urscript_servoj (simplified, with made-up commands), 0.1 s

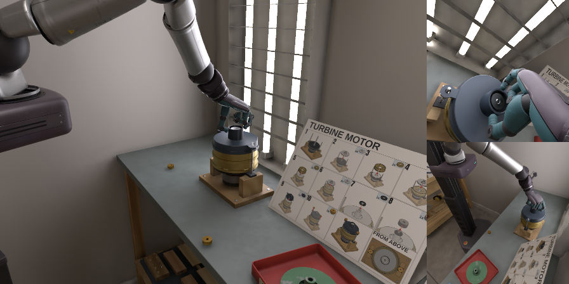R joints 45 70 46 89 64 -42 -84, 645 -167 210, 1 -3 -100, 85 -53 3, 34, tips 16 13 110, 16 80 110, 6 45 63, -10 42 56, -22 42 51. Torso joints 904. Base. Camera -192 -754 572, 72 59 -37, 63 -78 -1
servoj([0.7770, 1.2191, 0.8095, 1.5493, 1.1221, -0.7318, -1.4590])
rq_move(164)
set_thumb([0.016, 0.013, 0.110])
set_index([0.016, 0.080, 0.110])
set_middle([0.006, 0.045, 0.063])
set_ring([-0.010, 0.042, 0.056])
set_little([-0.022, 0.042, 0.051])
set_torso([0.904])
set_base([0.000, 0.000, 0.0000])

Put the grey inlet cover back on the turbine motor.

servoj([0.8005, 1.1428, 0.8348, 1.5877, 1.2034, -0.7408, -1.5049])
rq_move(137)
set_thumb([0.015, 0.007, 0.119])
set_index([0.015, 0.087, 0.120])
set_middle([0.006, 0.045, 0.070])
set_ring([-0.010, 0.041, 0.062])
set_little([-0.022, 0.041, 0.055])
